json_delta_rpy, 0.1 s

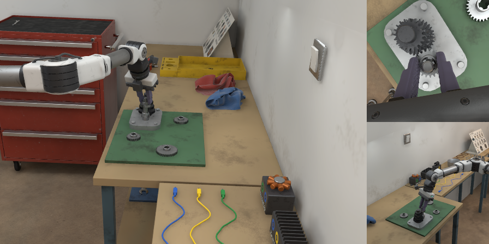R 747 380 112, 9 35 -93, 96 -27 0, 25. Camera 1034 -1051 699, -9 90 -42, 99 12 4

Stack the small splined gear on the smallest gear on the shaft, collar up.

{"arm": {"position": {"x": -0.1, "y": 0.1, "z": -6.6}, "grip": 0.00}}
